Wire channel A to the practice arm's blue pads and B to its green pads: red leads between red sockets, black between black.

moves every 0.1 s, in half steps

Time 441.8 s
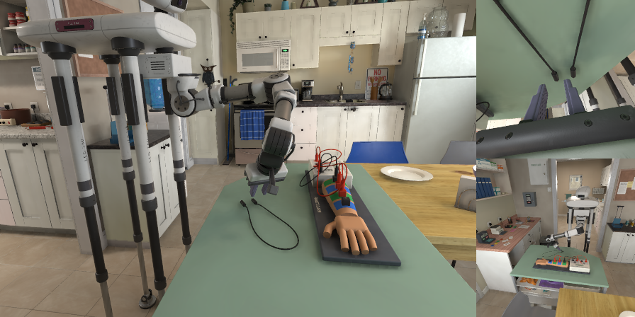C516 R512586454482582555405500469029e534507506

R497516516500498500500
R495530526499496502500
R494538534
R493538532498498499500
R494532524
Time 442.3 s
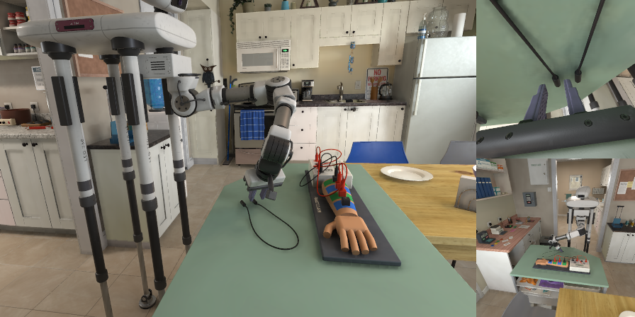C516 R510593460481582554406500467029e536510511

R495524513
R497516507
R498508504
hold
R499504502502500501471
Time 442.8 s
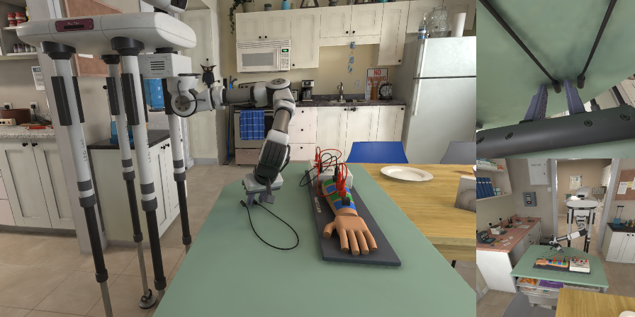C516 R510597462481582553406500467029e536512512

hold
hold
hold
hold
hold
hold
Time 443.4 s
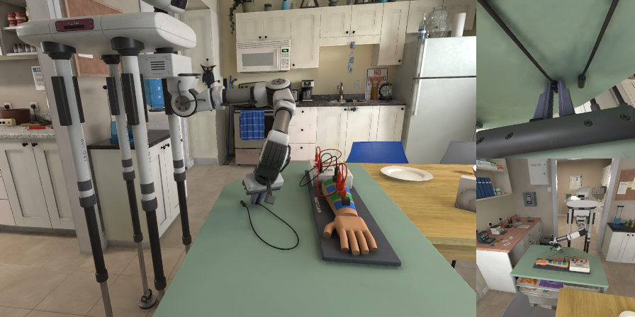C516 R510597462481582554406500467010e536512512

hold
R500488500499500502500
R503470499497498501500e500476511
R512440492491494496500e499454523
R526420485482490492500e497440542
R547410470465482485500
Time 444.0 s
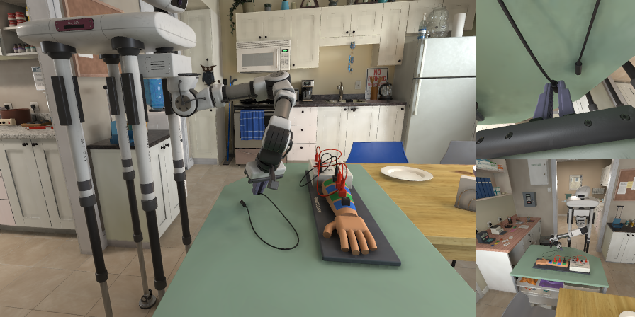C516 R512586461481586547407500463010e536504517

R570414458453474478500
R584420451445468470500
R587428448442466467500
R588432446444466463500
R591436445446468458500e487484560
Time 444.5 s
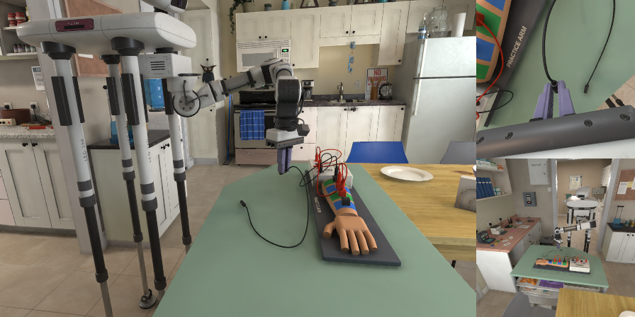C516 R533566448500600499421500439010e533491537

R591442445448468454500e493502547
R591452445451466451500e496502529
R591466445455464448500e498496506
R590480447458466445500e503502482
R587508448463468445500e514526462
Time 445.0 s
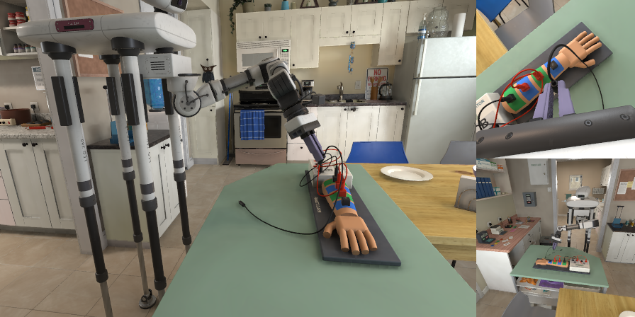C516 R557554434548581467443500418010e532491542

R577536452467470449500e523554447
R552560464479478463500e521554446
R528568479488488477500e514546456
R512558492
R503542499500498496500
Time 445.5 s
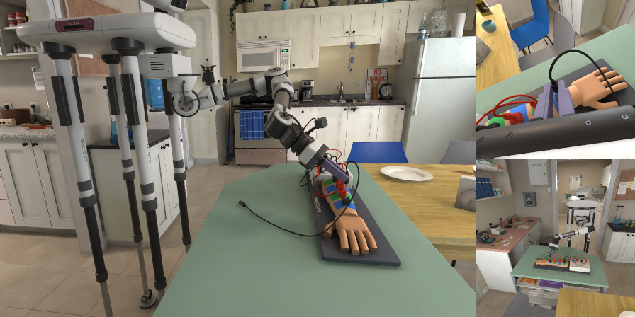C516 R569567426573558464457499410010e536502532

R500522500
R498508499500500500500
hold
R500500500
R500502500
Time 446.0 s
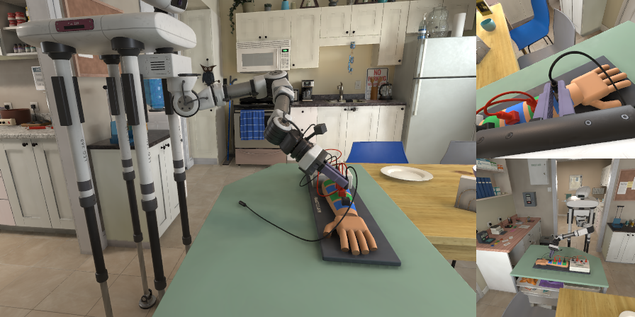C516 R569569426574557464457499410010e536504531

R502508501
R503514499
R503516499
R500514500
R500510500
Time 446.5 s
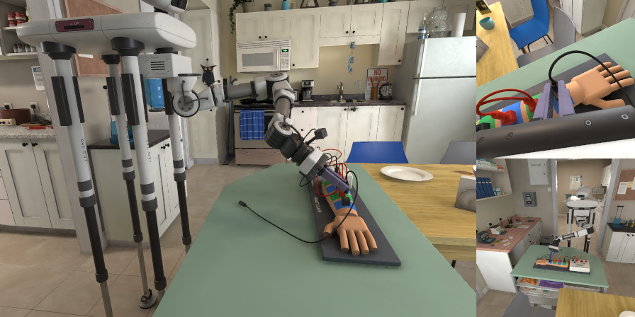C516 R570573426574557464457499410010e537506531

R500510500
R500512500
R500518500
R500520500
R500520500501500503500
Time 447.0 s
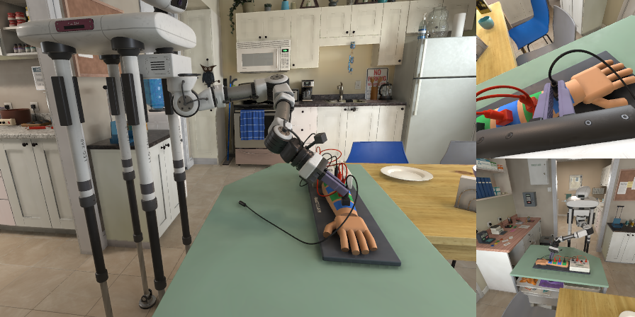C516 R570576426574557464457499410010e537508530

R500518500
hold
hold
R499506502
R499500502501500503500
hold
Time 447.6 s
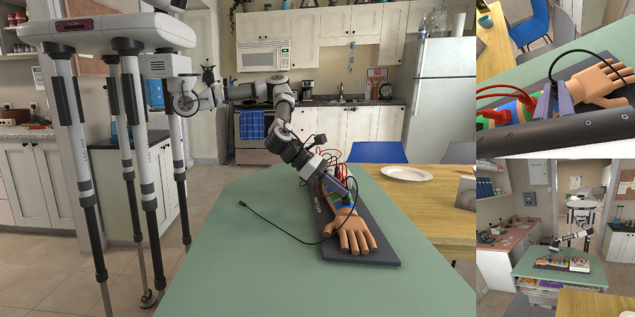C516 R570576426574557464457499410010e537508530

hold
R499500502500500500516
hold
hold
hold
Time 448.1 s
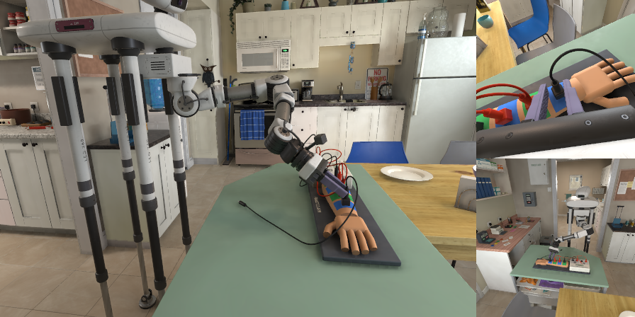C516 R570576426574557464457499410026e537508530

hold
hold
R492486503
R482468507502500501500
R463444515503500503500
R448426521504502506503
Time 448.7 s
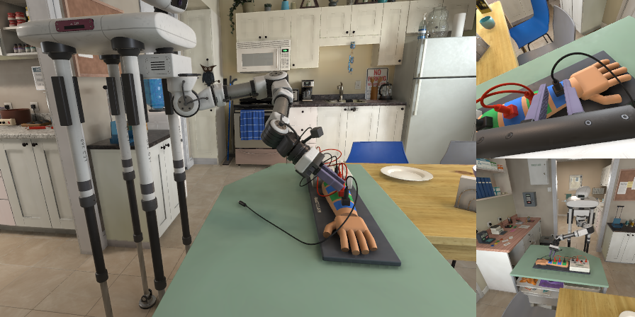C516 R566570428573558465457500410026e536503532

R430416531508506517500
R415420536515512530500e480442548
R408448537526516546500e487474545
R409484535536522559500e493492525
R410510531541524563500
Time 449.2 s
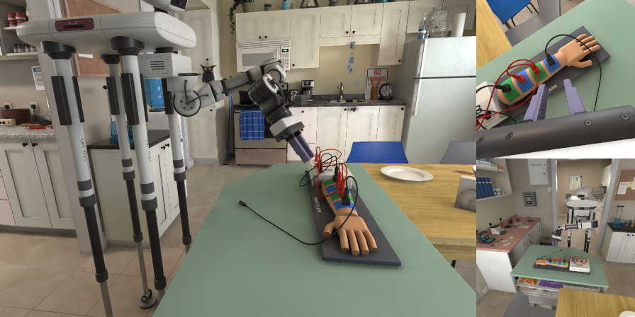C516 R545555437547583471447501415029e532492542

R409522529542524564500
R409534531548524562500
R410542531550524561500
R412546532552524557500
R413548530553524553500e511538418
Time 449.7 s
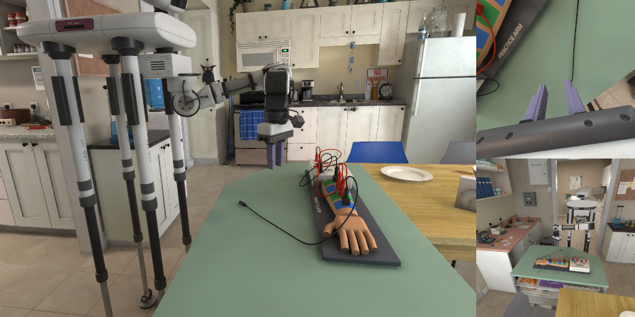C516 R522563445494600507430500429029e535497531

R416556529555524550500e508546410
R423566528551520544500e505560413
R443576521539514532500e502564434
R469576513523508518500
R487560505509504508500
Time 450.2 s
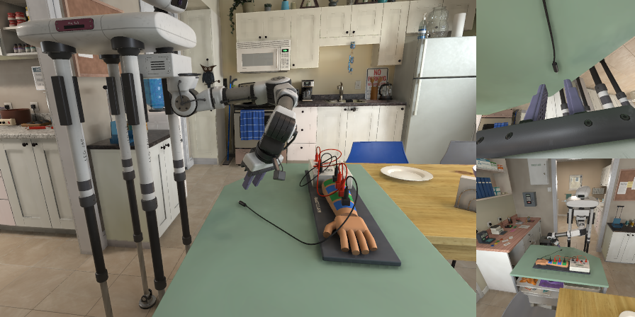C516 R505580451467583545419500441029e536511512

R495540502
R500520500
hold
R500500500
hold
R500500500
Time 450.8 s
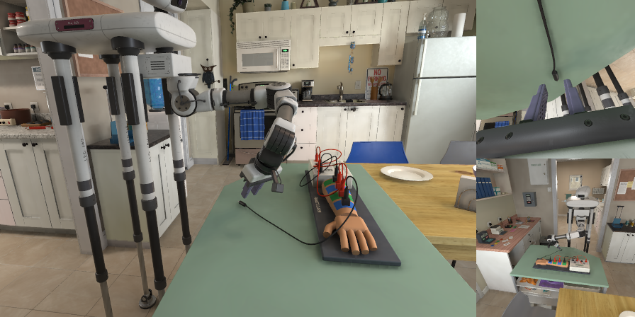C516 R504586451466582546419500441029e536514511

hold
R498504504
R494512508
R490524518500502500500
R485536526
R484540528
